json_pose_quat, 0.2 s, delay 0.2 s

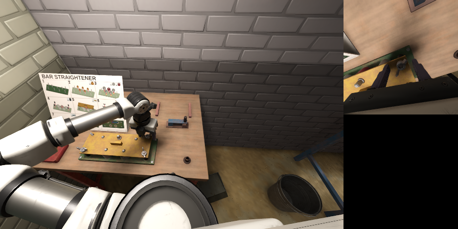R 590 66 82, 0 0 -100, -36 -93 0, 60. Base. Camera 247 -10 628, 64 -9 -76, -13 -99 0
{"arm": {"position": [0.590, 0.066, 0.082], "rotation": [0.000, -0.983, 0.182, 0.001], "gripper": 0.060}, "base": [0.000, 0.000, 0.000]}

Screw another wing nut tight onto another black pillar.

{"arm": {"rotation": [0.000, -0.965, -0.260, 0.001]}}
